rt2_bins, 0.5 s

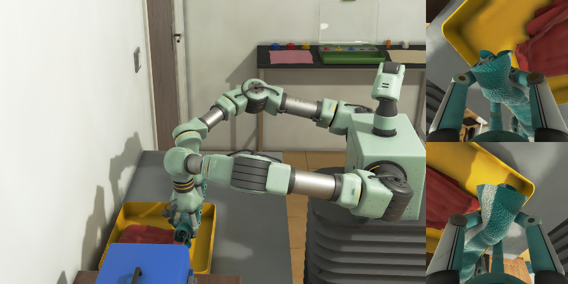R 581 -51 912, -7 0 -100, -100 0 7, 24, tips 0 -23 148, 15 11 147, -14 11 147. L 581 99 912, -6 0 -100, 100 0 -6, 26, tips 0 24 149, 15 -11 147, -15 -13 147. Base. Camera 362 1449 1891, 9 -89 -45, -100 -9 -2

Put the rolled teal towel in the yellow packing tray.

0 128 128 118 128 127 128 239 128 128 128 128 128 128 128 128 128 128 129 118 128 128 128 235 128 128 128 128 128 128 128 128 128 128 128 128
